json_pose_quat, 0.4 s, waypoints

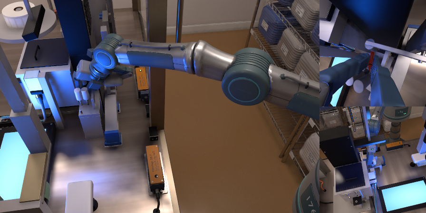R 812 -478 162, 45 -30 -84, -89 -6 -45, 10. Camera 660 264 848, -10 -67 -73, -99 14 0
{"arm": {"position": [0.812, -0.478, 0.162], "rotation": [0.056, -0.676, 0.682, -0.274], "gripper": 0.010}}

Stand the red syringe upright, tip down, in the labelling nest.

{"arm": {"position": [0.811, -0.475, 0.173], "rotation": [0.055, -0.678, 0.680, -0.275], "gripper": 0.008}}
